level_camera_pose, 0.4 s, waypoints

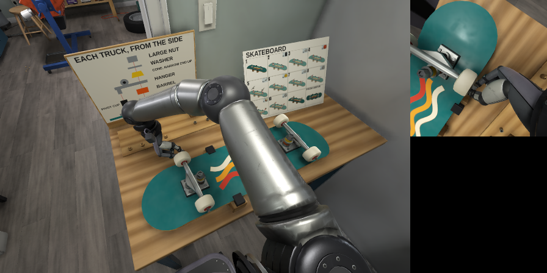R -83 533 346, 89 46 1, -45 87 -19, 0, tips 15 31 103, 14 49 106, 6 37 53, -9 37 47. Base. Head -25 52. Camera 637, 0 79 62, 100 0 0
R479633336589546501455587481000t500500500i500500500m500500500r500500500 B500500500 E500500

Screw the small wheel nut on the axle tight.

R479633337581558498443578475012t499491500i499510499m500499506r501498505
